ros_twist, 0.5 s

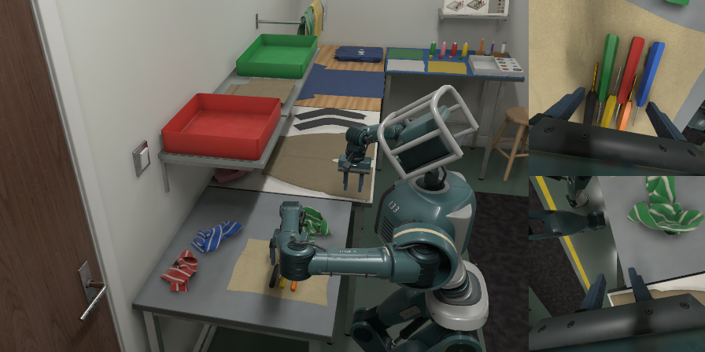R 256 -296 151, 0 1 -100, 100 -2 0, 41. L 422 20 28, 0 0 -100, -100 -2 0, 108. Base. Camera 179 1236 1095, 22 -83 -51, -97 -24 -3

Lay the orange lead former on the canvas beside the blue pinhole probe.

right_twist: {linear: {x: 0.000, y: 0.000, z: 0.000}, angular: {x: 0.00, y: 0.00, z: 0.00}}
right_gripper: {position: 0.041}
left_twist: {linear: {x: -0.001, y: 0.000, z: -0.018}, angular: {x: 0.00, y: 0.00, z: 0.00}}
left_gripper: {position: 0.108}
cmd_vel: {linear: {x: 0.000, y: 0.000}, angular: {z: 0.000}}
